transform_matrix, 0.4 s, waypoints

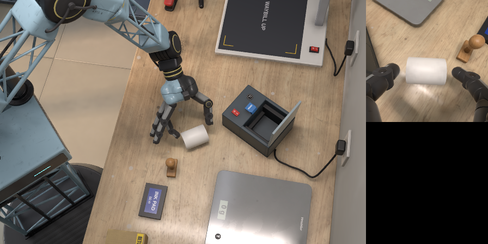R 218 595 85, 65 -15 -74, -21 -98 1, 89, tips 0 -59 176, 30 123 158, 0 54 179, -30 123 158. Camera 831 320 1582, -39 16 -91, 55 83 -9
matrix: 0.728 -0.206 0.654 0.218 -0.144 -0.979 -0.148 0.595 0.671 0.013 -0.742 0.085; gripper: 0.089; thumb: 0.000 -0.059 0.176; index: 0.030 0.123 0.158; middle: 0.000 0.054 0.179; ring: -0.030 0.123 0.158

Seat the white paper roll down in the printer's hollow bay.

matrix: 0.726 -0.209 0.655 0.232 -0.150 -0.978 -0.145 0.592 0.671 0.007 -0.742 0.064; gripper: 0.099; thumb: 0.000 -0.062 0.176; index: 0.030 0.125 0.157; middle: 0.000 0.060 0.178; ring: -0.030 0.125 0.157
